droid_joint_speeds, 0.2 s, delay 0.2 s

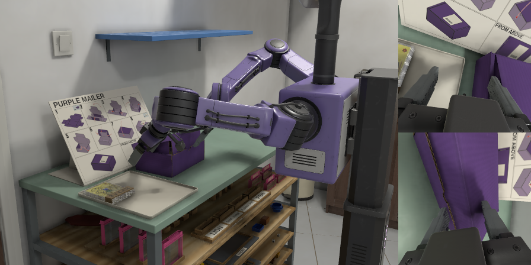R joints 121 23 62 114 -85 -78 29, 519 -35 111, 59 -1 -81, 81 -1 59, 62. L joints 111 49 61 112 -102 -57 94, 592 158 88, 62 -16 -77, -2 -98 19, 94. Torso joints 657. Base. Camera -230 1247 536, 47 -84 -27, -87 -49 0

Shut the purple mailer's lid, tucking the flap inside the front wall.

[-0.11, -0.02, -0.03, -0.07, 0.13, 0.05, -0.12, 0.35, 0.00, 0.00, 0.00, 0.00, 0.00, 0.00, 0.00, 0.00, 0.000, 0.000, 0.000, 0.00]
